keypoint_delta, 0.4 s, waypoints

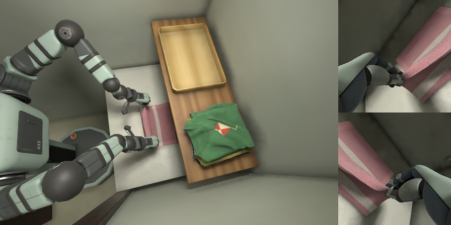R -3 863 126, 6 100 2, 97 -6 22, 0, tips 14 32 105, 20 44 106, 3 43 105, -11 38 102. L -51 865 335, 5 100 2, -98 5 -20, 0, tips 13 -32 106, 18 -45 106, 3 -43 106, -11 -38 102. Base. Camera 965, 9 94 32, 99 -10 0

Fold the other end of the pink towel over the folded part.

R543520510501501500501501500t502522491i497489496m501496498r500500500 L543521509501499500501499500t502473490i498515494m501507497r500500500 B500500500
